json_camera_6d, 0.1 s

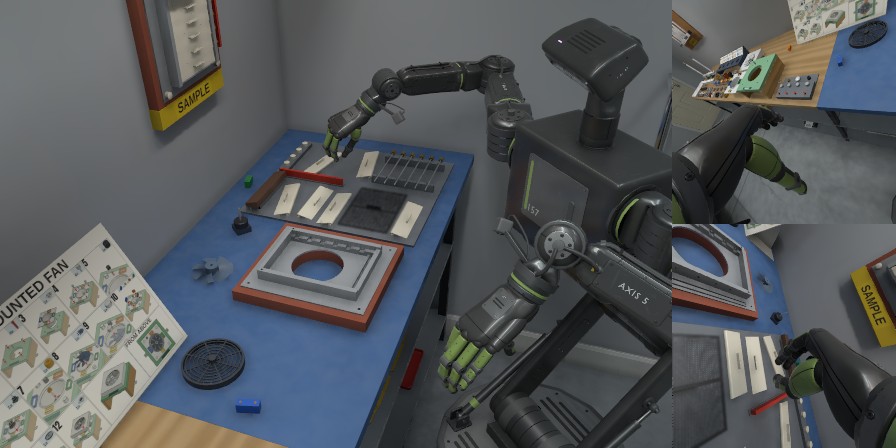R 11 -185 1669, -17 69 70, -88 22 -43, 13, tips 15 33 124, 24 61 125, 6 61 125, -10 40 66, -21 39 60. L 213 207 948, 4 83 56, 91 -26 32, 96, tips 15 12 123, 21 -106 124, 4 -106 125, -13 -107 122, -28 -104 102. Base. Camera 1744, -3 -83 -56
{"right": {"position": [0.011, -0.185, 1.669], "rotation": [0.447, 0.693, -0.566, -0.878, 0.217, -0.427], "gripper": 0.013, "thumb": [0.015, 0.033, 0.124], "index": [0.024, 0.061, 0.125], "middle": [0.006, 0.061, 0.125], "ring": [-0.010, 0.040, 0.066], "little": [-0.021, 0.039, 0.060]}, "left": {"position": [0.213, 0.207, 0.948], "rotation": [-0.406, -0.502, 0.764, 0.913, -0.255, 0.318], "gripper": 0.096, "thumb": [0.015, 0.012, 0.123], "index": [0.021, -0.106, 0.124], "middle": [0.004, -0.106, 0.125], "ring": [-0.013, -0.107, 0.122], "little": [-0.028, -0.104, 0.102]}, "base": [0.000, 0.000, 0.000]}

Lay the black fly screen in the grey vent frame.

{"right": {"position": [0.037, -0.173, 1.672], "rotation": [0.591, 0.590, -0.551, -0.804, 0.372, -0.464], "gripper": 0.013, "thumb": [0.015, 0.033, 0.124], "index": [0.024, 0.061, 0.125], "middle": [0.006, 0.062, 0.125], "ring": [-0.010, 0.040, 0.066], "little": [-0.021, 0.039, 0.060]}, "left": {"position": [0.213, 0.207, 0.947], "rotation": [-0.406, -0.502, 0.763, 0.913, -0.255, 0.318], "gripper": 0.096, "thumb": [0.015, 0.012, 0.123], "index": [0.021, -0.106, 0.124], "middle": [0.004, -0.106, 0.125], "ring": [-0.013, -0.107, 0.122], "little": [-0.028, -0.104, 0.102]}, "base": [0.000, 0.000, 0.000]}
